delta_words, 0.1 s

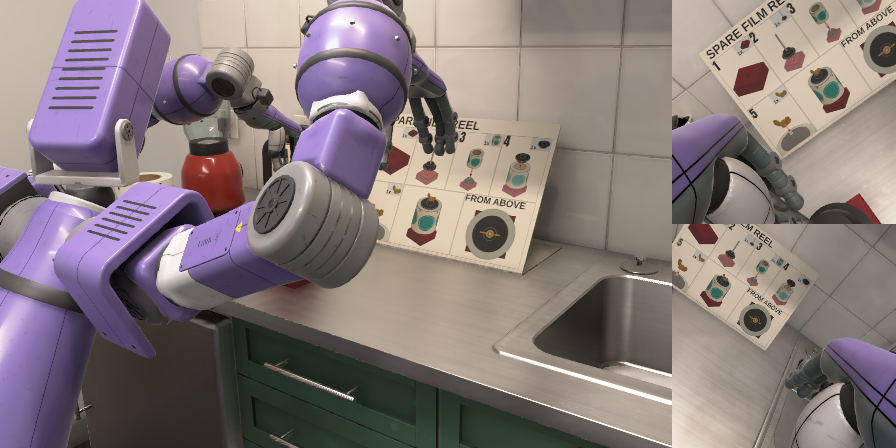R 88 174 889, 0 100 0, 64 0 77, 96, tips 15 -12 123, 21 106 124, 4 106 125, -13 107 122. L -104 281 1267, 0 100 -1, -65 0 -76, 1, tips 15 -37 124, 24 -52 125, 6 -53 126, -10 -43 56. Base. Camera 482, -1 29 96, 100 4 0

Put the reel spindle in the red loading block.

R right 0 L right 1 ccw 2 close 1t501491498i499504499m500505498r500500500 B500500500
